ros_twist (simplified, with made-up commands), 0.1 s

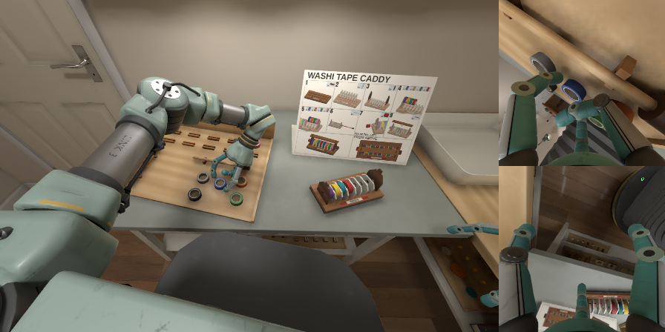R 303 -470 101, 0 0 -100, 0 100 0, 142, tips 0 -82 147, 71 41 147, -71 41 147. L 460 173 16, -48 40 -78, 60 -49 -63, 57, tips 0 -28 103, 35 -20 147, -35 -21 147. Base. Head 12 50. Camera 101 13 548, 63 13 -76, 20 -98 0

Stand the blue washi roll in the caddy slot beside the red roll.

right_twist: {linear: {x: 0.000, y: 0.000, z: 0.000}, angular: {x: 0.00, y: 0.00, z: 0.00}}
right_gripper: {position: 0.142}
right_thumb: {thumb_x: 0.000, thumb_y: 0.000, thumb_z: 0.000}
right_index: {index_x: 0.000, index_y: 0.000, index_z: 0.000}
right_middle: {middle_x: 0.000, middle_y: 0.000, middle_z: 0.000}
left_twist: {linear: {x: 0.000, y: 0.000, z: 0.000}, angular: {x: 0.00, y: 0.00, z: 0.00}}
left_gripper: {position: 0.053}
left_thumb: {thumb_x: 0.000, thumb_y: 0.001, thumb_z: -0.010}
left_index: {index_x: 0.000, index_y: 0.000, index_z: 0.000}
left_middle: {middle_x: 0.000, middle_y: 0.000, middle_z: 0.000}
cmd_vel: {linear: {x: 0.000, y: 0.000}, angular: {z: 0.00}}
head: {pan: 0.00, tilt: 0.00}
